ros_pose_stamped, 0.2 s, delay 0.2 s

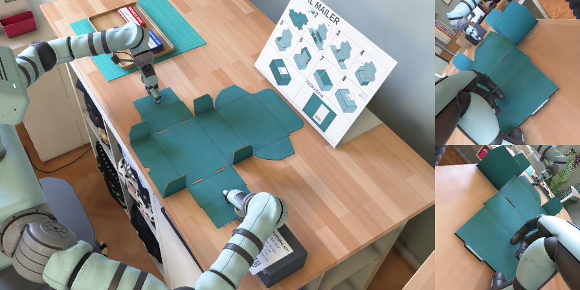R 528 -238 1, 1 13 -99, 0 99 13, 29, tips 12 11 91, 13 68 91, 5 37 63. L 529 246 1, 1 -13 -99, 1 99 -13, 29, tips 12 -11 91, 13 -68 91, 5 -37 62. Base. Camera 145 -790 1108, 32 54 -78, 86 -51 0
right_pose: {position: {x: 0.5280, y: -0.2383, z: 0.0010}, orientation: {x: 0.001, y: 0.998, z: 0.065, w: 0.004}}
right_gripper: {position: 0.0287}
right_thumb: {thumb_x: 0.0118, thumb_y: 0.0109, thumb_z: 0.0906}
right_index: {index_x: 0.0129, index_y: 0.0677, index_z: 0.0913}
right_middle: {middle_x: 0.0051, middle_y: 0.0368, middle_z: 0.0628}
left_pose: {position: {x: 0.5290, y: 0.2462, z: 0.0011}, orientation: {x: 0.003, y: 0.998, z: -0.067, w: 0.004}}
left_gripper: {position: 0.0286}
left_thumb: {thumb_x: 0.0116, thumb_y: -0.0111, thumb_z: 0.0907}
left_index: {index_x: 0.0131, index_y: -0.0679, index_z: 0.0913}
left_middle: {middle_x: 0.0047, middle_y: -0.0367, middle_z: 0.0621}
base: {forward: 0.0000, left: 0.0000, turn_left: 0.000}

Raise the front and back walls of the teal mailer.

right_pose: {position: {x: 0.5297, y: -0.2278, z: 0.0002}, orientation: {x: 0.002, y: 0.998, z: 0.062, w: -0.002}}
right_gripper: {position: 0.0291}
right_thumb: {thumb_x: 0.0127, thumb_y: 0.0103, thumb_z: 0.0908}
right_index: {index_x: 0.0132, index_y: 0.0683, index_z: 0.0919}
right_middle: {middle_x: 0.0058, middle_y: 0.0367, middle_z: 0.0623}
left_pose: {position: {x: 0.5310, y: 0.2361, z: 0.0007}, orientation: {x: 0.002, y: 0.998, z: -0.063, w: -0.001}}
left_gripper: {position: 0.0295}
left_thumb: {thumb_x: 0.0129, thumb_y: -0.0101, thumb_z: 0.0904}
left_index: {index_x: 0.0126, index_y: -0.0676, index_z: 0.0909}
left_middle: {middle_x: 0.0047, middle_y: -0.0367, middle_z: 0.0620}
base: {forward: 0.0001, left: -0.0001, turn_left: 0.000}
